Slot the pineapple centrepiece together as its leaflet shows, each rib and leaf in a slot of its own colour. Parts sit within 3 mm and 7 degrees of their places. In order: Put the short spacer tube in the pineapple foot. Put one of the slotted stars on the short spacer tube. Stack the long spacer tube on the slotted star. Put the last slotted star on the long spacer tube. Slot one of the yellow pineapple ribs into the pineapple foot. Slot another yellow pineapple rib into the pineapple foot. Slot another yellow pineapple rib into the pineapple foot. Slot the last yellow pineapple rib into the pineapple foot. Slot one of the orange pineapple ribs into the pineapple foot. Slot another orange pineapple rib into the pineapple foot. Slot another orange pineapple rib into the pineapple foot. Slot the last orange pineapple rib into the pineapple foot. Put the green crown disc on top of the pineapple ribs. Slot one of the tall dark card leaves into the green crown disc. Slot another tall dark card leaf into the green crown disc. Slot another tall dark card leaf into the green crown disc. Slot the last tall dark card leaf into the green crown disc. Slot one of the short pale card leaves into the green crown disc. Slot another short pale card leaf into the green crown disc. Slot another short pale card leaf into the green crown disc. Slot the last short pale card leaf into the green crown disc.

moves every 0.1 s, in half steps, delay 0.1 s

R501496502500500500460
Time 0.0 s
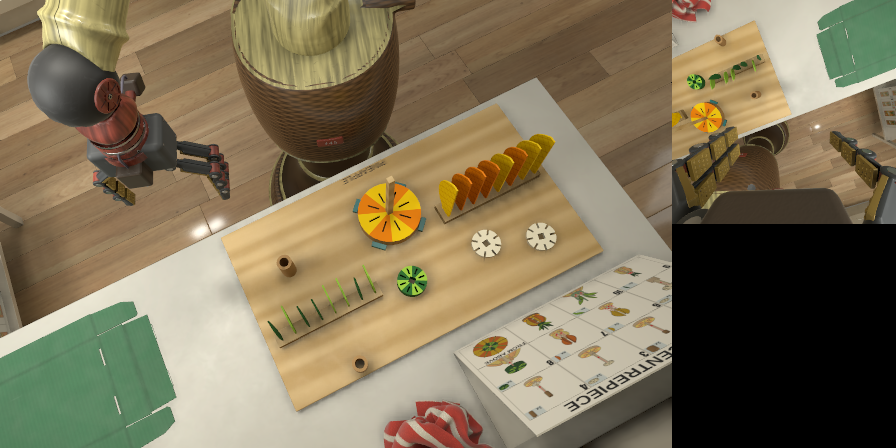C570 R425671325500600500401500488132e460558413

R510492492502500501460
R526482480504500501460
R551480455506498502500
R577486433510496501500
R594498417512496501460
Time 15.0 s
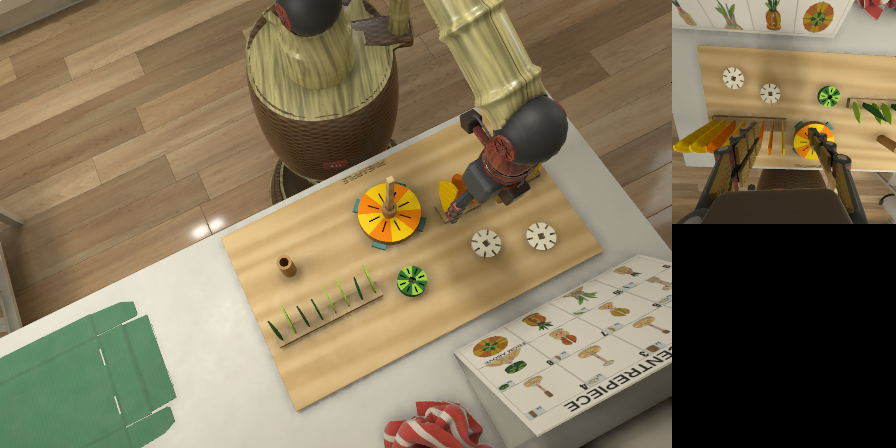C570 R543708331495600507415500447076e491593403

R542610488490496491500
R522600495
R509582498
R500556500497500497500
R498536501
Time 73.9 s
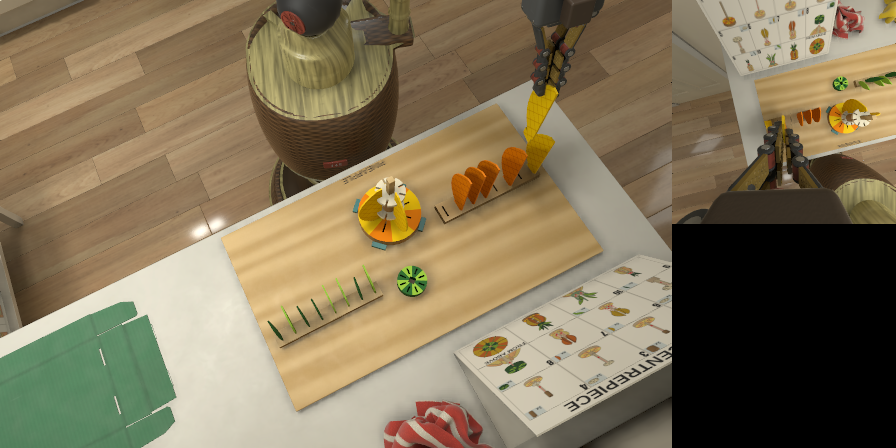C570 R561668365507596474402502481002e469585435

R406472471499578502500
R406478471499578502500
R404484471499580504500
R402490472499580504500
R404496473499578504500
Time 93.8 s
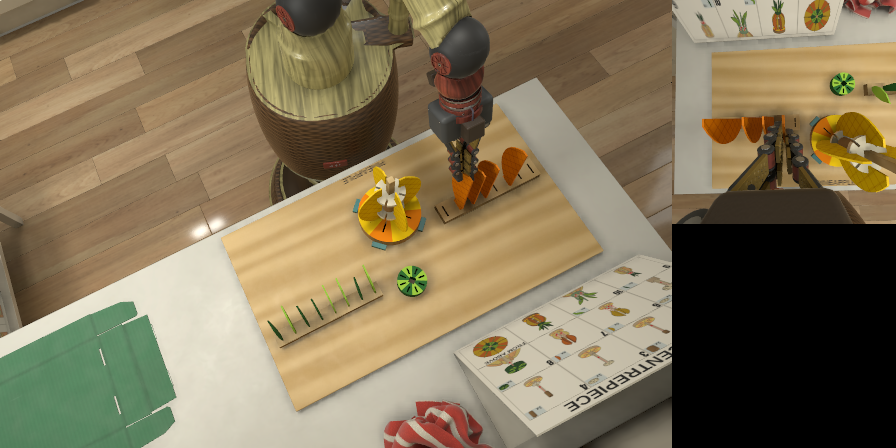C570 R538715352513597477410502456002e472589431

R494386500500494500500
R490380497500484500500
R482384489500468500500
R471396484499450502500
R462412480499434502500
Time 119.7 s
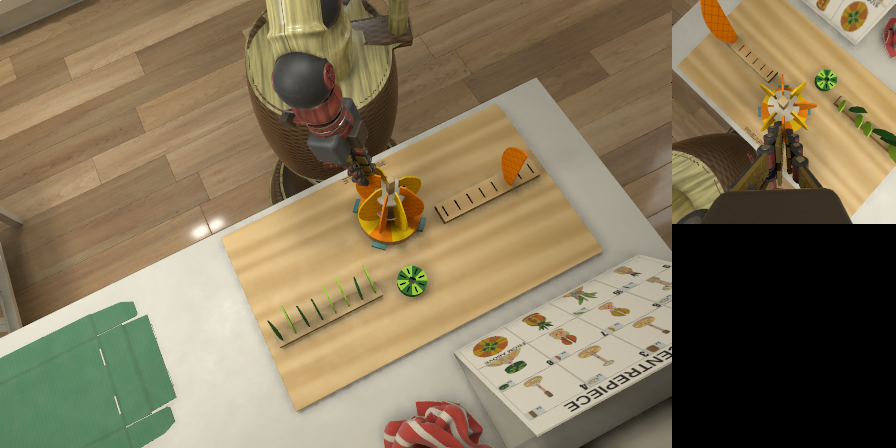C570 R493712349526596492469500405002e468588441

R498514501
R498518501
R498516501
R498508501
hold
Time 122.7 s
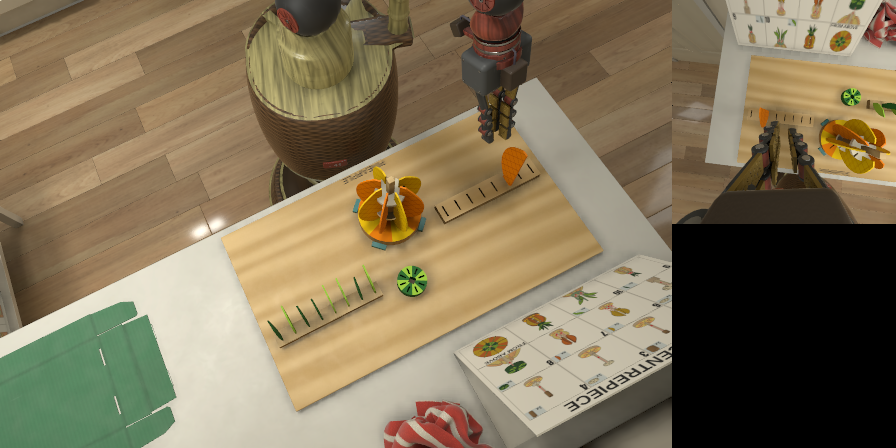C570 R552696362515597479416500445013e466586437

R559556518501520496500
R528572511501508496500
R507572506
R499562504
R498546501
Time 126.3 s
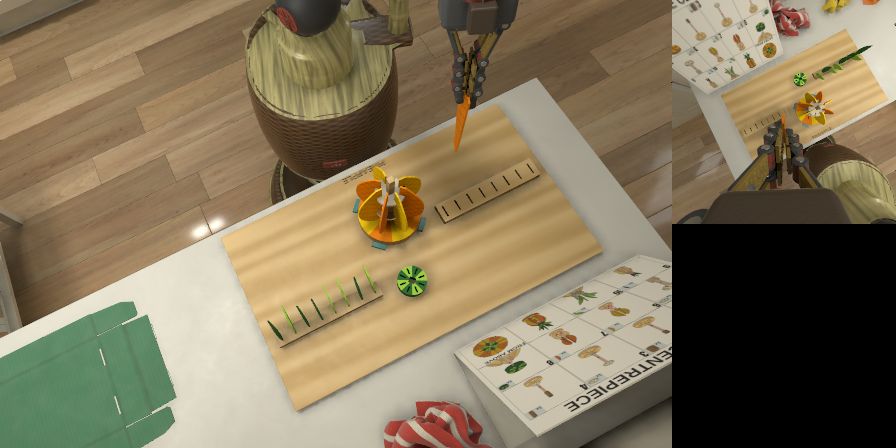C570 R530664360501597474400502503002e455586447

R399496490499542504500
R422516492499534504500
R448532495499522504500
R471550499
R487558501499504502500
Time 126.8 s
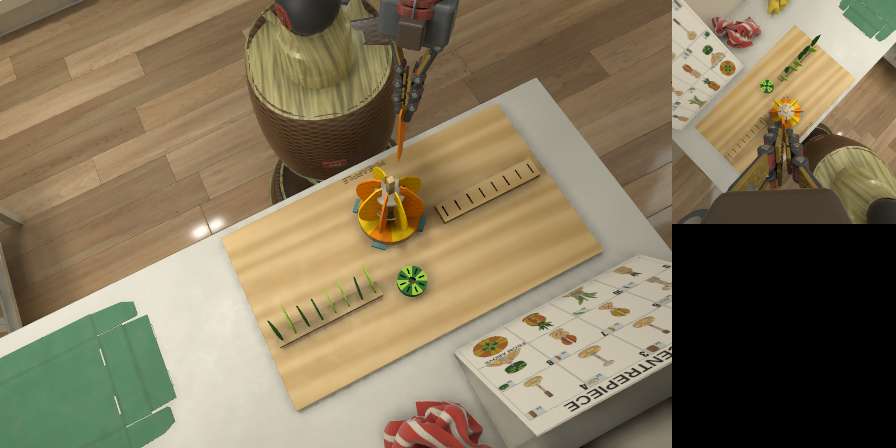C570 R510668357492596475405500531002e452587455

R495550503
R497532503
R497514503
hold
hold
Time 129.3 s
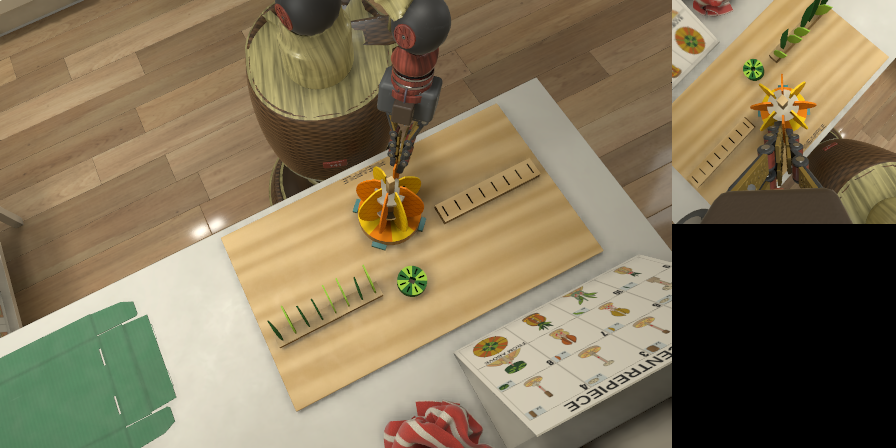C570 R510712357491596474405500532002e462588443

R498504501
R497508503
R497514503
R498518501
R498516501
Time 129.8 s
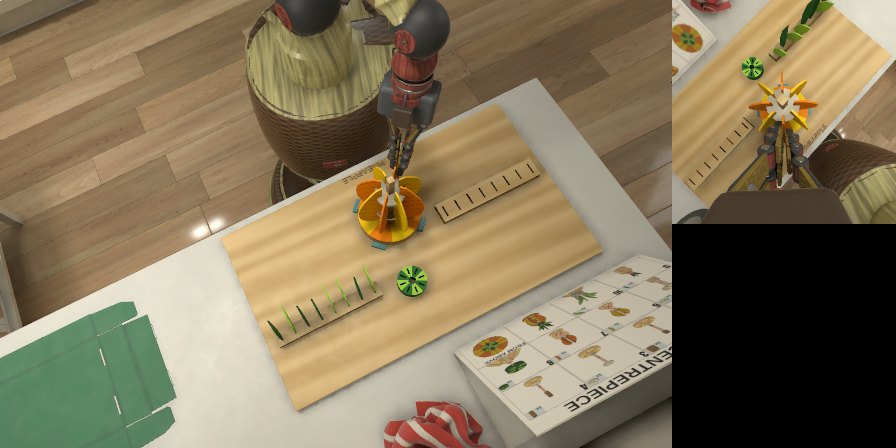C570 R510715357491596474405500532002e463588442

R498508501
hold
R498498501
hold
hold
R498498501500500500510
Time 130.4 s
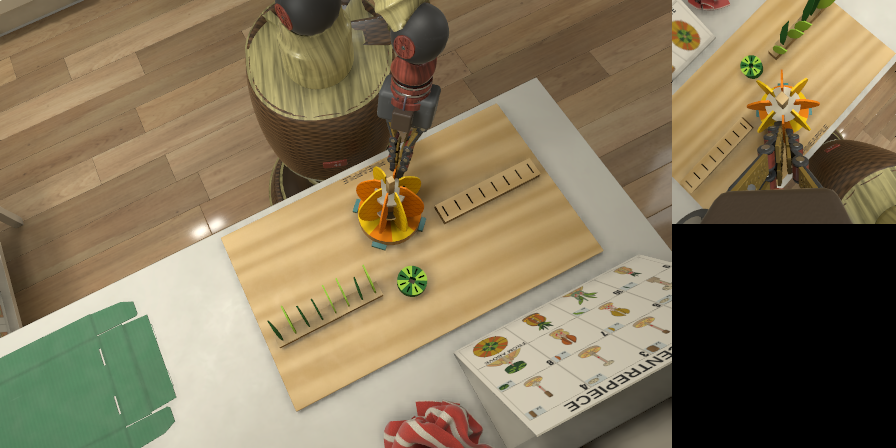C570 R510717357491596475405500532002e464589441

R498498501500500500507
hold
hold
hold
hold
R497484503
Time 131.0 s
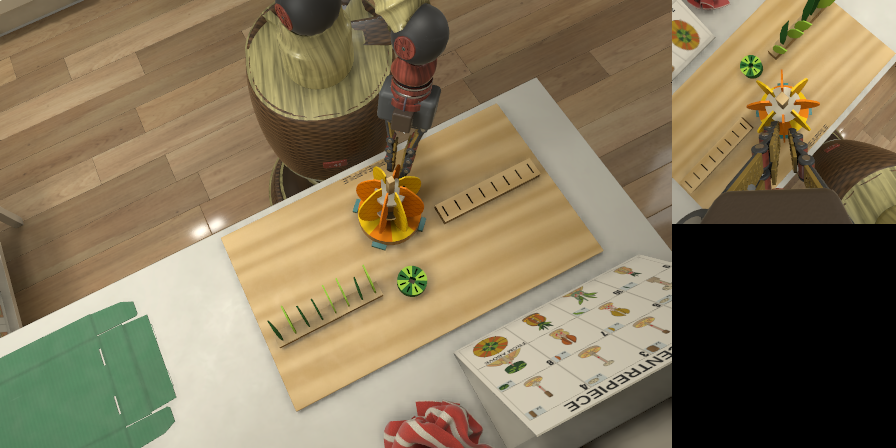C570 R510717357491596475405500532013e464589440

R497460503
R499448502
R500452500
R498468499
hold
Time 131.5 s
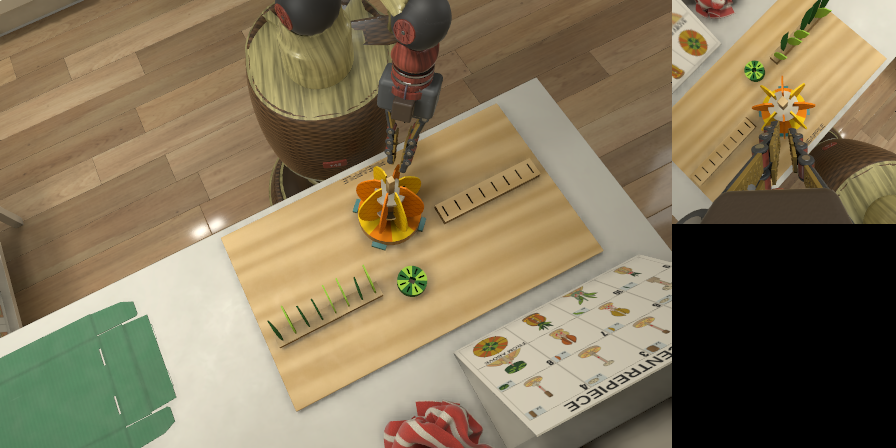C570 R510709357491596474405500532013e461588445

hold
hold
R499476498501500498540
R499456487502502499540
R502450453507504498540
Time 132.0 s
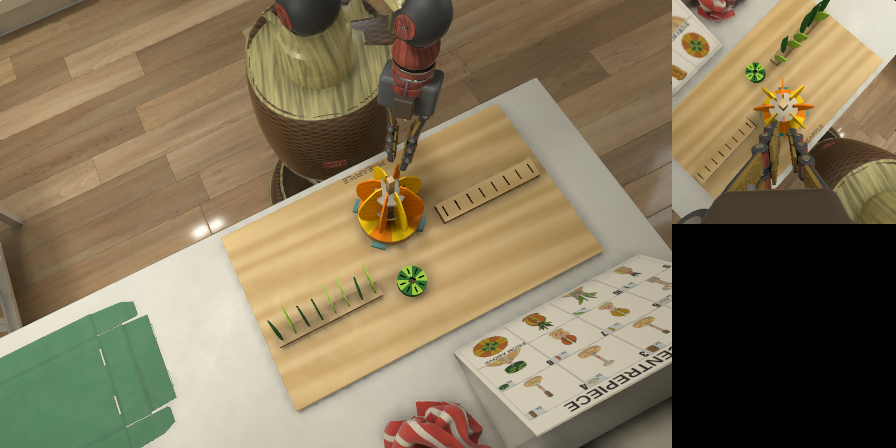C570 R510706357491596475405500532013e460588446

R507462419512506495540
R510486391516506494540
R510508383516508494540
R508532384516508494540
R507550394514508493540
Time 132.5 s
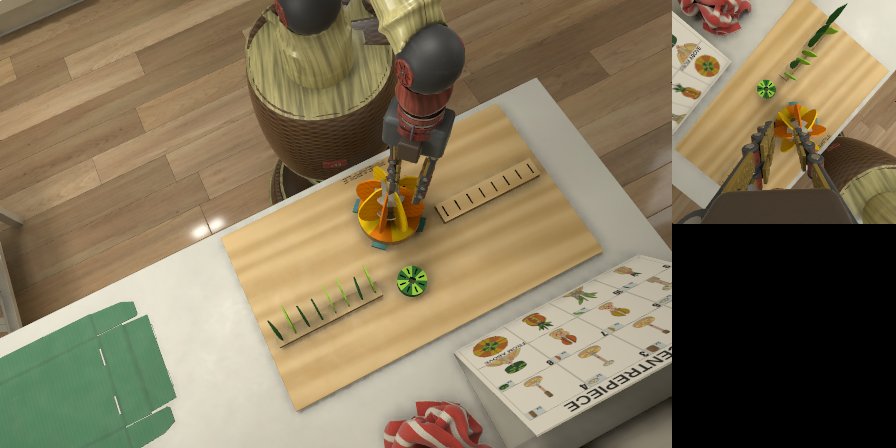C570 R513699335495599487407500537035e473586428

R505574408510506494533
R505590425507506496500
R504600445505504495500
R501602463503502497500
R499592481
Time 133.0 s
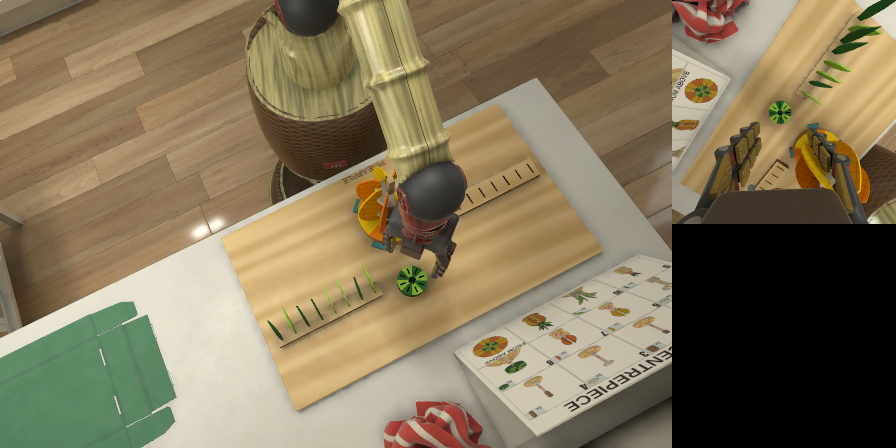C570 R515719311499600499409499542077e484595395

R500572494
R499550502
R499530504
R497514503
R498502501
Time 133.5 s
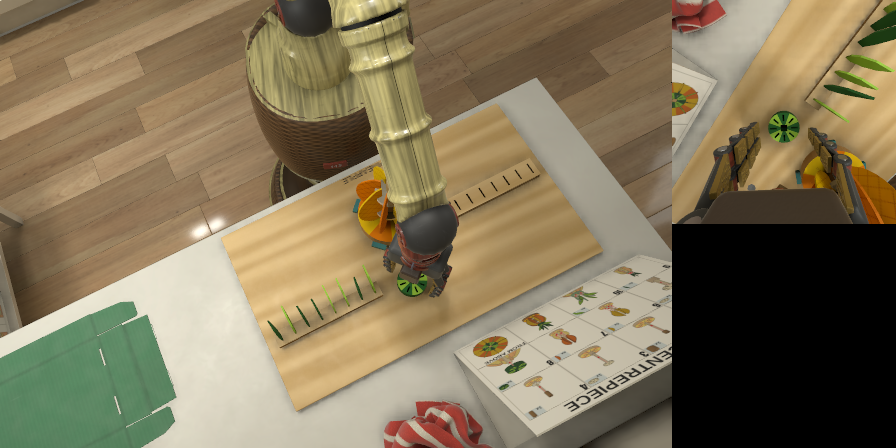C570 R516737308499600500409500542077e488602385

hold
hold
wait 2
R498518501
R498536501
R497540503
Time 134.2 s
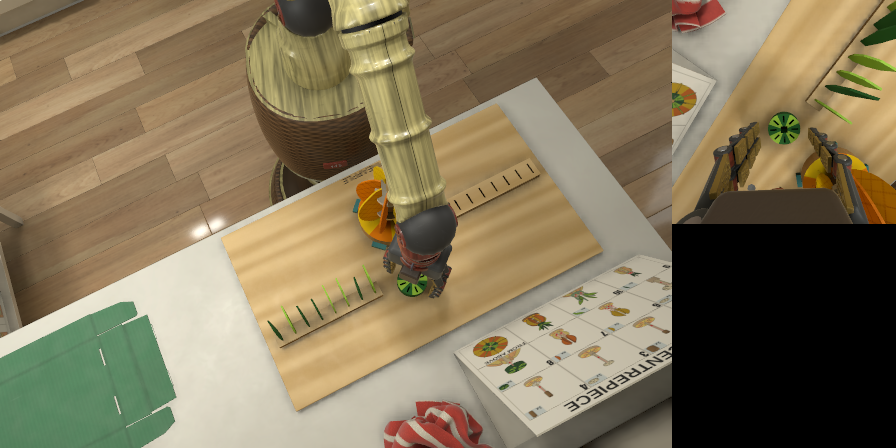C570 R516739308500600499409500542077e488603384

R499528502501498498500
R499512504
R497500503
hold
hold
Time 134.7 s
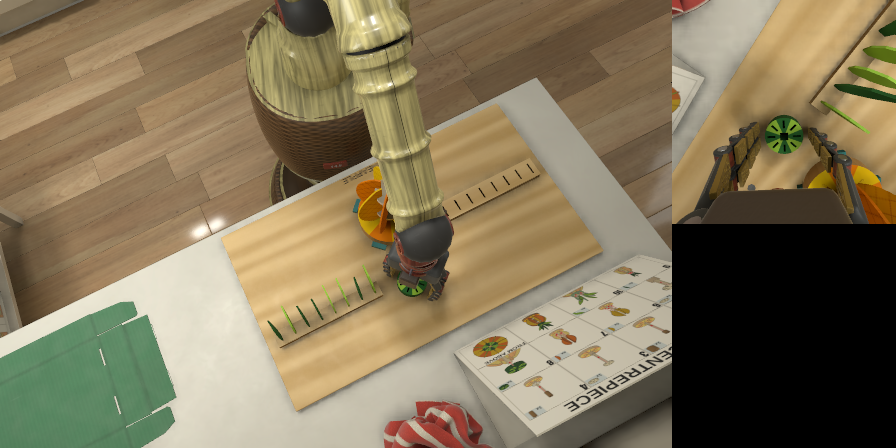C570 R516746308500600500409500542077e489606381

R498498499500500500471
hold
R499496502
hold
hold
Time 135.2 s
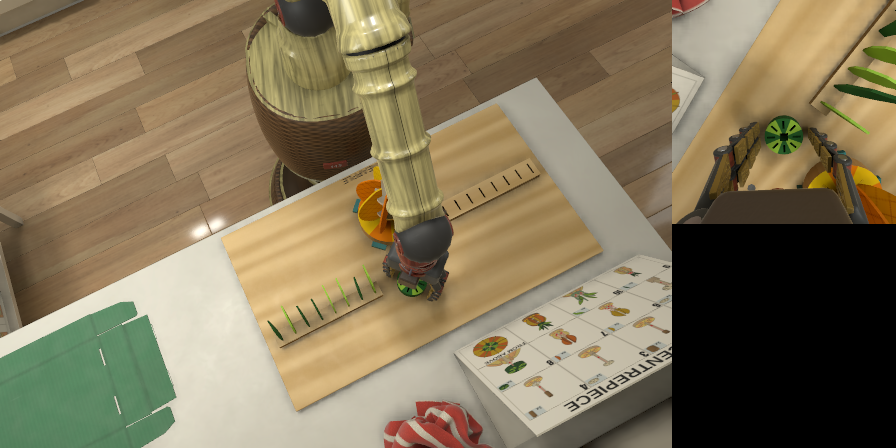C570 R516746308500600500409500542077e489606380

hold
hold
hold
hold
hold
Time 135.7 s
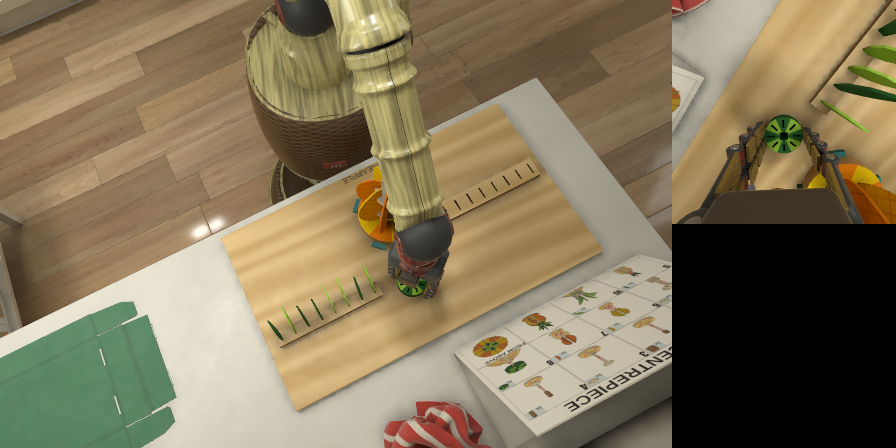C570 R516746308500600500409500542057e489606380

R498494501
R498474501
R498446501
R497412505500498500500
R495388513500494500500
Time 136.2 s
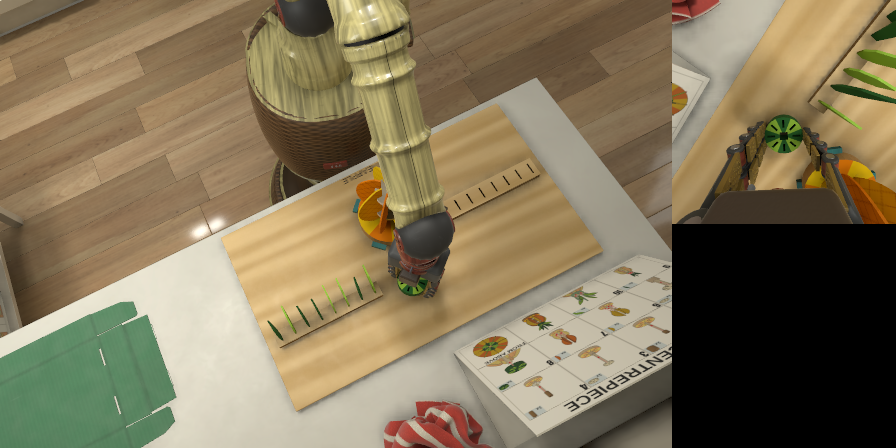C570 R516741308500600500409500541057e488603383

R492376521500486500500
R489376534502476501500
R486384546502468501500
R485394558502460501500
R481412572502450501500
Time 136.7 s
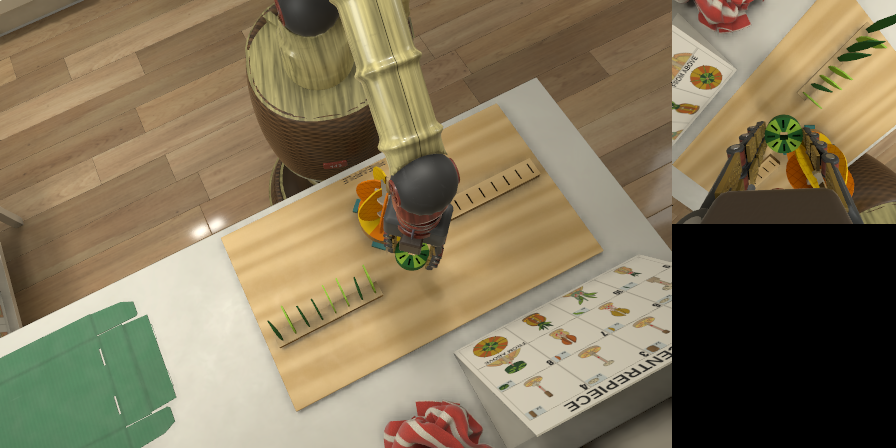C570 R514711315501600499403501526057e481592402

R477426581502444501500
R475448587501440502500
R476466585501440502500
R481484574504448501500
R482498559504458501500
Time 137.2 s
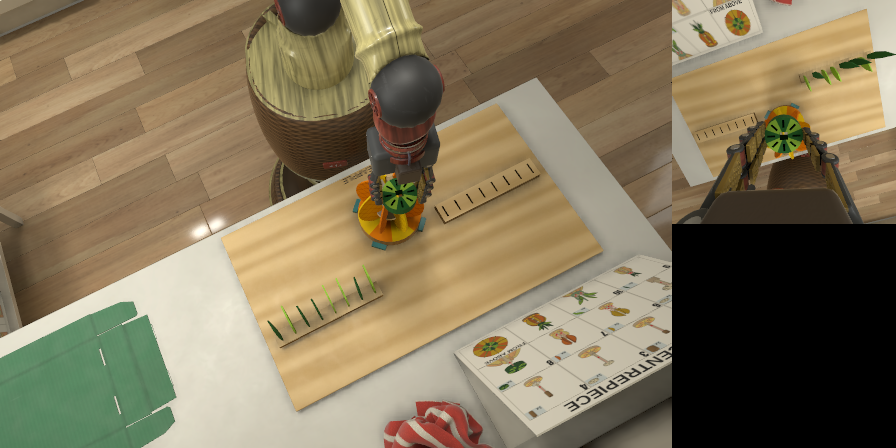C570 R508695336500600498403500476057e472586427

R488512536502474501500
R493516519502486501500
R496510509
hold
hold
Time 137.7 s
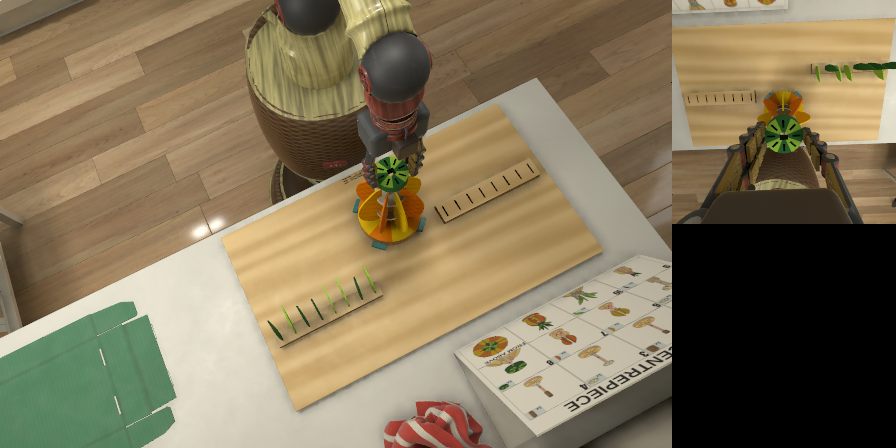C570 R506697344500600500411500455057e470586433

hold
hold
R499510502
R498522501
R497526503
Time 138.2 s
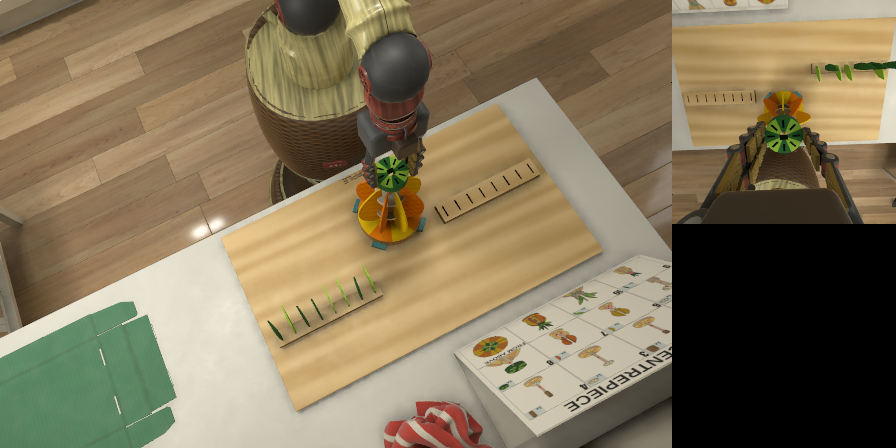C570 R506698344500600500411500455057e470586432

R497522503
R497522503
R498522501
R498514501
hold
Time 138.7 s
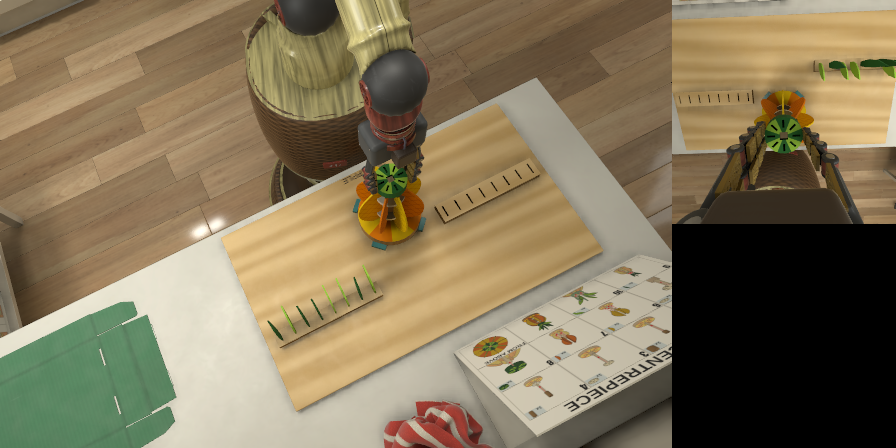C570 R506705345500600500411500455057e471587430

hold
R498500501498500499513
hold
hold
hold
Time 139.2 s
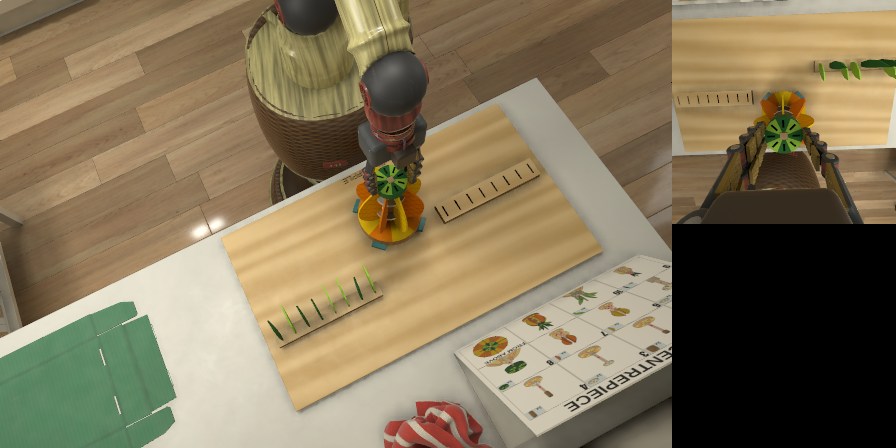C570 R506705345500600499411500455057e471587430

hold
hold
hold
hold
R498488501
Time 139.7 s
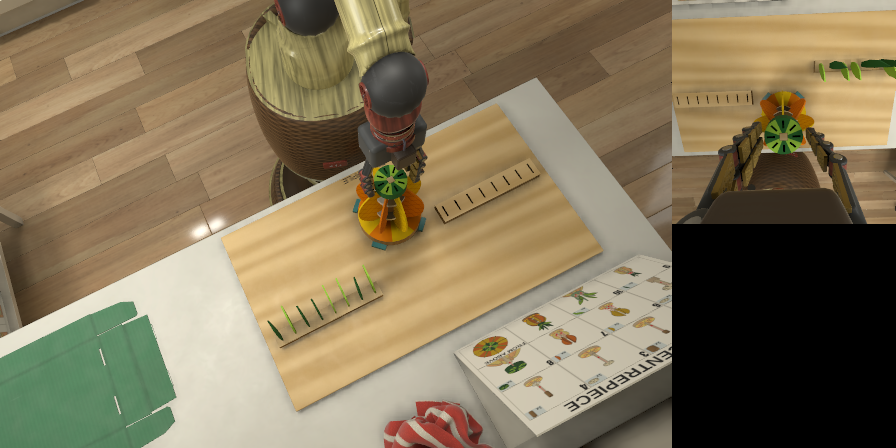C570 R506706344500600499411500455070e471587430

R499474502
R499466502
R498470501
R498480501
R498490501
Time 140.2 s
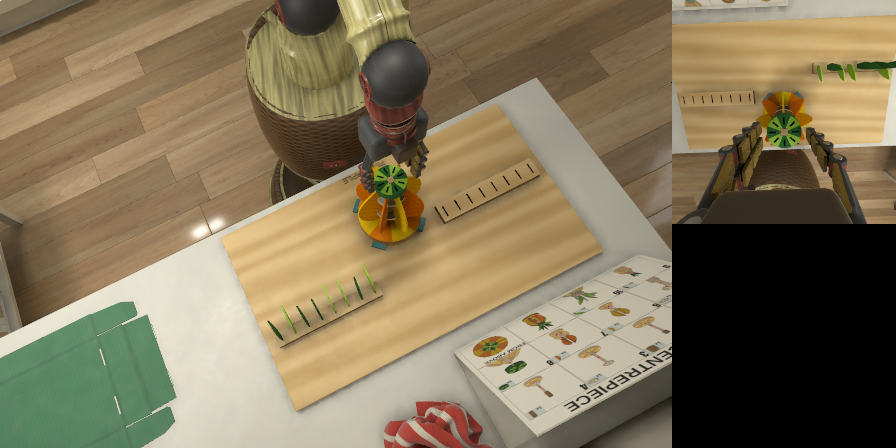C570 R506701345500600499411500455070e470586432

hold
hold
R495488497502514501460
R490480489504530501460
R487482478506554502460
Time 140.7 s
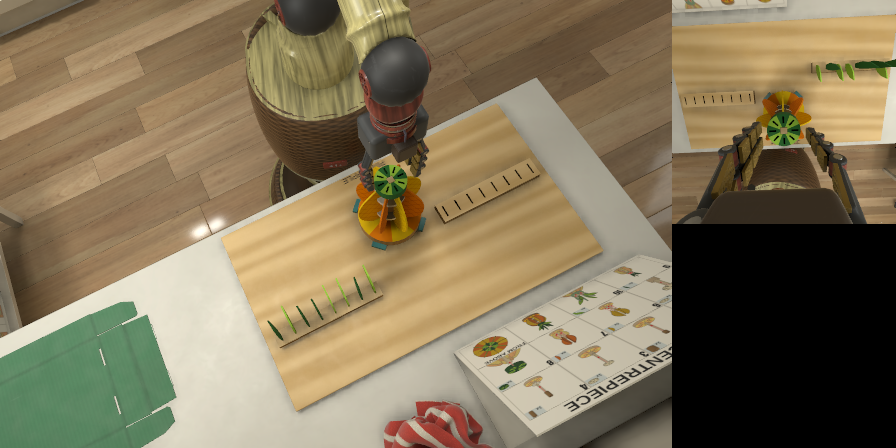C570 R506699344500600500409500459070e470586432

R483488469506572502500
R481492464508584500500
R481494464509586498460
R481498464507588498460
R480498466505588497466
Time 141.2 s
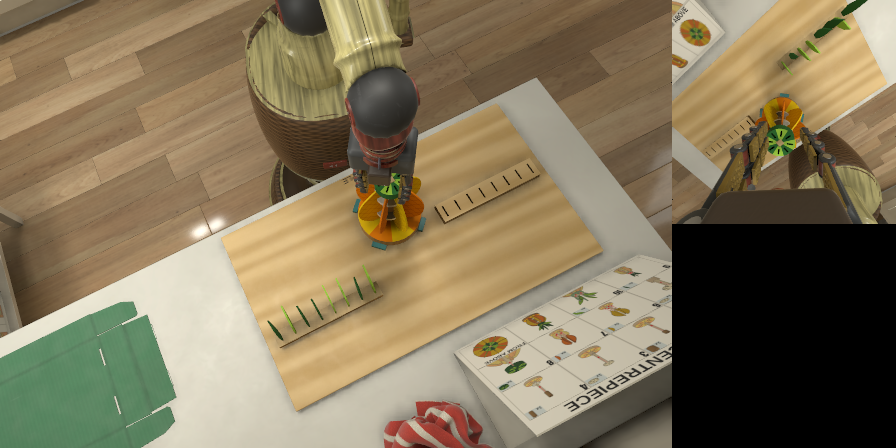C570 R502696336502600507403500523047e472587423

R482500466505588495500
R482502464505588495500
R481504462504588493500
R481506462502588492500
R481508464502590492500
